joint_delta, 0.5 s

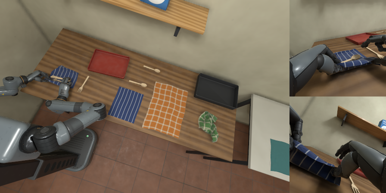R joints 49 40 -92 121 139 91 -66, 484 2 60, 76 19 -62, 65 -8 76, 46, tips 17 16 124, 26 78 125, 6 78 125, -13 40 67. L joints 5 75 -51 122 -19 -18 116, 471 147 56, 16 -55 -82, -98 3 -21, 0, tips 17 -37 125, 24 -50 125, 6 -48 125, -14 -43 57. Torso joints 707. Base. Camera 139 -585 1146, 35 -2 -94, 24 -96 11

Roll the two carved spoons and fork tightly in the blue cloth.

R499515496508495492507501t500500500i500500500r500500500 L500500500500500500500501t502481493i499510496m500509495r500500500
